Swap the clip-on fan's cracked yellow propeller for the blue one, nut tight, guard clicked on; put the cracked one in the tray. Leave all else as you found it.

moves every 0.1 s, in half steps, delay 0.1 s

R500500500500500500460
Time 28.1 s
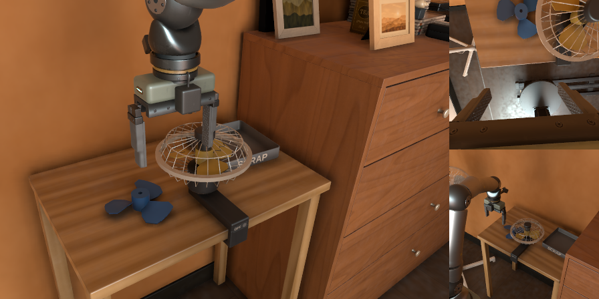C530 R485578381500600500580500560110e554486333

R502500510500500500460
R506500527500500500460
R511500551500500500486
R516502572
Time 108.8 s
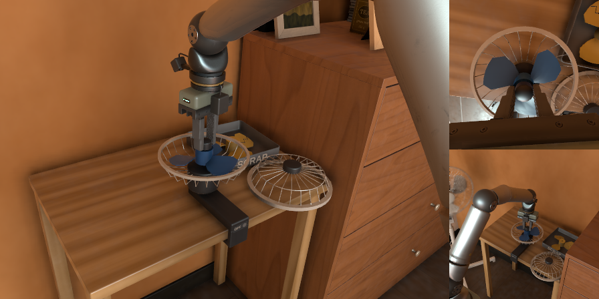C530 R495598426500600500571500571028e543502360

R499500504500610500500
R499500504500610500500
R501500504500610500500
R501500504500608500500
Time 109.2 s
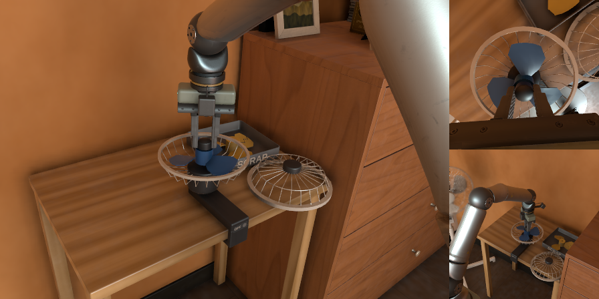C530 R494598426500600500600500496028e538502356

R501502504500608500500
R501502504500610500500
R501502504500610500500
R501502504500610500500
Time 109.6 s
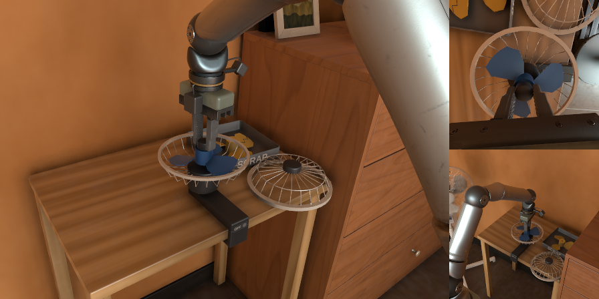C530 R494598426500600500565500424028e533502353

R501502504500608500500
R503502503500608500500
R502500502500606500500
R502500502500594498500
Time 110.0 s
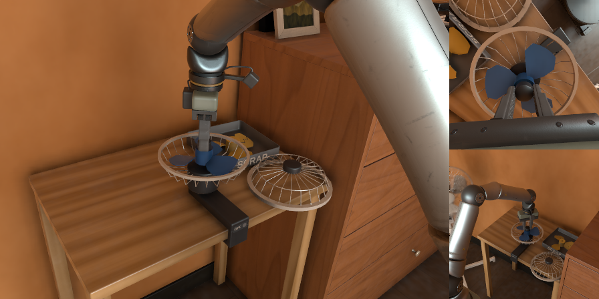C530 R494598426500600500489500401028e528504350

R502500502500576498500
R502500502500546500500
hold
hold
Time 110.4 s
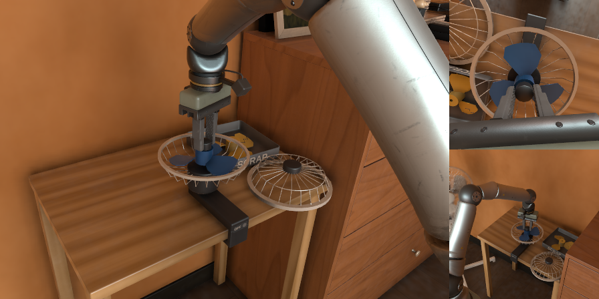C530 R494598426500600500441500419029e524505348

R500500502500504500519
hold
hold
R500490500
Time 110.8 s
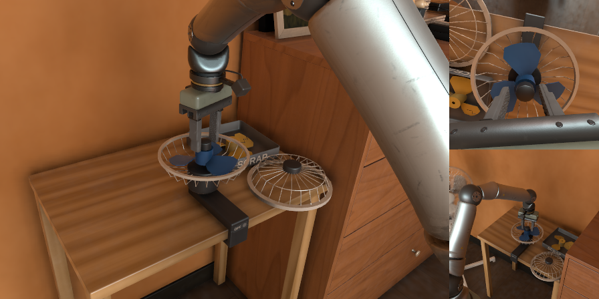C530 R495598426500600500439500421048e524506348

R500472500500502500515
R509464502500484500500
R524466507500456500500
R551484515500432500500
